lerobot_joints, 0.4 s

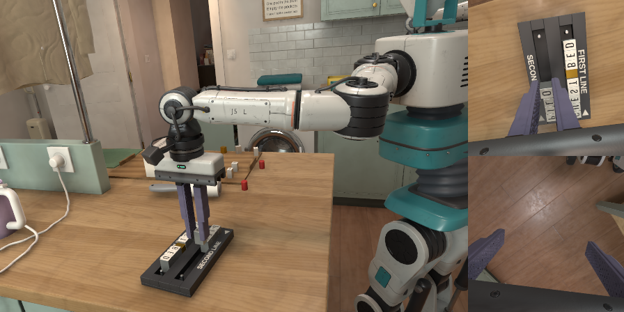R joints -18 122 24 116 -61 80 -145, 374 -343 174, 0 0 -100, 0 100 0, 128. L joints 93 131 -87 80 87 -95 -101, 37 734 72, 0 0 -100, 77 64 0, 19. Torso joints 392. Base. Camera -518 904 433, 85 -41 -34, -46 -89 -8
{"right_j1.pos": -17.7, "right_j2.pos": 122.5, "right_j3.pos": 24.0, "right_j4.pos": 115.7, "right_j5.pos": -60.6, "right_j6.pos": 79.8, "right_j7.pos": -145.1, "right_grip.pos": 100, "left_j1.pos": 93.3, "left_j2.pos": 130.7, "left_j3.pos": -87.3, "left_j4.pos": 80.1, "left_j5.pos": 86.8, "left_j6.pos": -94.7, "left_j7.pos": -101.1, "left_grip.pos": 15, "t1.pos": 392.1, "forward.pos": 0.0, "left.pos": 0.0, "turn_left.pos": 0.0}

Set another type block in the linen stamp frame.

{"right_j1.pos": -17.7, "right_j2.pos": 122.5, "right_j3.pos": 24.0, "right_j4.pos": 115.7, "right_j5.pos": -60.6, "right_j6.pos": 79.8, "right_j7.pos": -145.2, "right_grip.pos": 100, "left_j1.pos": 94.8, "left_j2.pos": 130.9, "left_j3.pos": -91.4, "left_j4.pos": 80.5, "left_j5.pos": 86.4, "left_j6.pos": -91.7, "left_j7.pos": -100.8, "left_grip.pos": 0, "t1.pos": 392.2, "forward.pos": 0.0, "left.pos": 0.0, "turn_left.pos": 0.0}
